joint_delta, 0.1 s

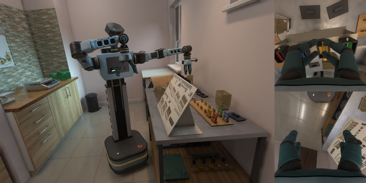R joints 116 20 -91 95 115 -96 -14, 411 -18 320, 0 0 -100, 0 100 0, 112, tips 19 -66 131, 19 66 131, -19 66 131, -19 -66 131. L joints 88 113 -81 96 -90 95 -48, 277 624 202, 2 4 -100, 86 -51 0, 14, tips 19 17 129, 19 -14 128, -19 -13 128, -19 12 128. Torso joints 671. Base. Camera 1361 -313 494, -89 34 -30, 38 92 -9

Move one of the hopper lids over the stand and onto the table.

Ri500500500m500500500r500500500 L478459484410494476651515t500506502i500491503m500490503r500511503 B500500500
